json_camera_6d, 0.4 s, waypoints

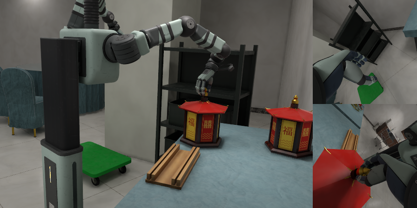R 234 -52 1346, -4 98 21, -74 11 -67, 21, tips 13 23 104, 18 56 105, 3 56 105, -10 51 102. L -208 -340 1709, -4 98 22, -68 13 -72, 51, tips 13 -7 104, 18 -71 105, 3 -71 105, -11 -71 102. Base. Camera 487, 4 -97 -22
{"right": {"position": [0.234, -0.052, 1.346], "rotation": [0.673, 0.176, -0.718, -0.738, 0.112, -0.665], "gripper": 0.021, "thumb": [0.013, 0.023, 0.104], "index": [0.018, 0.056, 0.105], "middle": [0.003, 0.056, 0.105], "ring": [-0.010, 0.051, 0.102]}, "left": {"position": [-0.208, -0.340, 1.709], "rotation": [0.730, 0.174, -0.661, -0.683, 0.135, -0.718], "gripper": 0.051, "thumb": [0.013, -0.007, 0.104], "index": [0.018, -0.071, 0.105], "middle": [0.003, -0.071, 0.105], "ring": [-0.011, -0.071, 0.102]}, "base": [0.000, 0.000, 0.000]}

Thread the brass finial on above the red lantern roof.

{"right": {"position": [0.234, -0.049, 1.347], "rotation": [0.674, 0.176, -0.717, -0.738, 0.112, -0.666], "gripper": 0.006, "thumb": [0.014, 0.038, 0.099], "index": [0.016, 0.044, 0.102], "middle": [0.004, 0.049, 0.103], "ring": [-0.010, 0.051, 0.102]}, "left": {"position": [-0.208, -0.340, 1.709], "rotation": [0.730, 0.175, -0.661, -0.683, 0.135, -0.718], "gripper": 0.052, "thumb": [0.013, -0.007, 0.104], "index": [0.018, -0.071, 0.105], "middle": [0.003, -0.071, 0.105], "ring": [-0.010, -0.071, 0.102]}, "base": [0.000, 0.000, 0.000]}
